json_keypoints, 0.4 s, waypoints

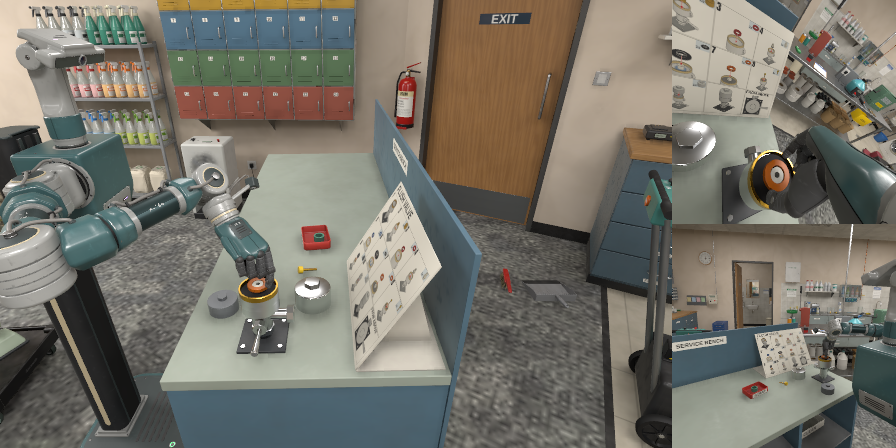R 526 -239 170, 2 2 -100, 77 -63 0, 32, tips 15 14 125, 15 79 125, 6 43 73, -10 41 63, -22 40 57. Base. Camera 699 -909 648, 0 89 -46, 100 0 -1
{"arm": {"points": [523.1, -241.4, 290.3, 505.5, -222.4, 170.2, 545.8, -255.5, 170.4], "thumb": [15.0, 14.1, 124.6], "index": [15.0, 79.3, 125.3], "middle": [6.1, 43.3, 72.6], "ring": [-10.3, 41.0, 62.8], "little": [-21.6, 39.8, 56.9]}, "base": [0.0, 0.0, 0.000]}

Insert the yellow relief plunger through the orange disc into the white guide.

{"arm": {"points": [521.4, -211.3, 311.6, 516.3, -187.3, 192.4, 545.9, -215.1, 192.5], "thumb": [15.0, 21.4, 124.6], "index": [15.1, 70.6, 125.3], "middle": [6.1, 43.8, 74.4], "ring": [-10.4, 40.1, 65.7], "little": [-21.1, 39.5, 59.3]}, "base": [0.0, 0.1, 0.000]}
